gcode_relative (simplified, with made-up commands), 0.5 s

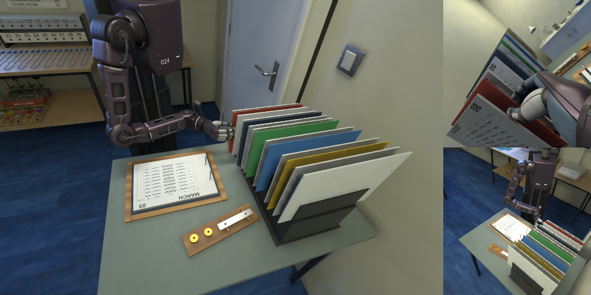R 390 41 157, 70 71 4, 71 -70 -1, 12, tips 12 27 105, 18 52 105, 4 52 106, -11 52 102, -24 54 92. Base. Camera 703 -518 660, -39 61 -70, 81 59 6

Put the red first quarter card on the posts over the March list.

G91 G1 X1.6 Y1.5 Z0.4 A0.0 B0.0 C0.0 S0.5
M100 (thumb) 0.1 6.2 0.1
M100 (index) 0.0 -6.1 0.1
M100 (middle) 0.0 -7.1 0.1
M100 (ring) 0.0 -7.6 0.1
M100 (little) 0.0 -7.2 0.1
